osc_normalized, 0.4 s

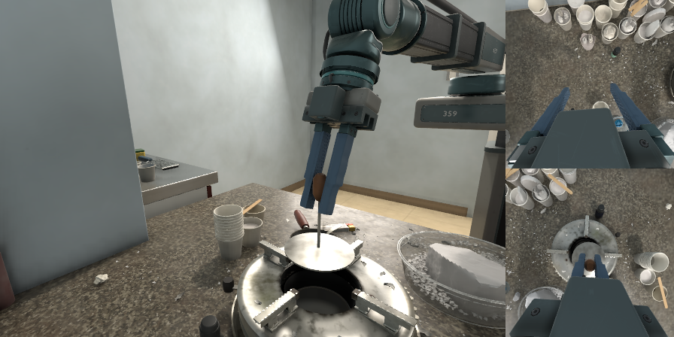R 814 -238 167, 35 -4 -94, -9 -100 0, 17. L 841 171 166, 34 0 -94, 0 -100 0, 80. Camera 1086 -78 292, -68 -68 -25, -70 71 -4

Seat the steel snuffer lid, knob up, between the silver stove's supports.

[0.053, 0.071, -0.002, 0.008, -0.006, 0.022, 1.00, 0.000, 0.000, 0.000, 0.000, 0.000, 0.000, -1.00]
